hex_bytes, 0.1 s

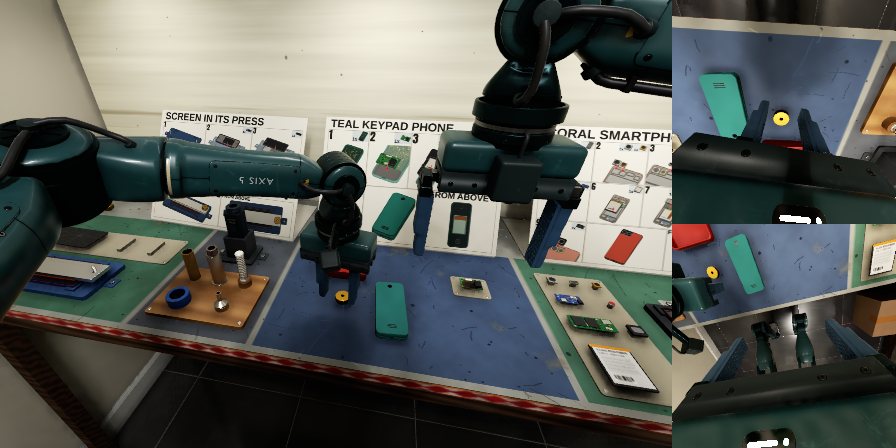R 154 192 266, 0 100 0, 98 0 -18, 110. L 4 364 376, 0 100 0, -93 0 36, 42. Base. Camera 418, 0 52 86, 100 0 0

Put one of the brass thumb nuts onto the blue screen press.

8008008008008008000008027FB80380A7FF8059F0800800800
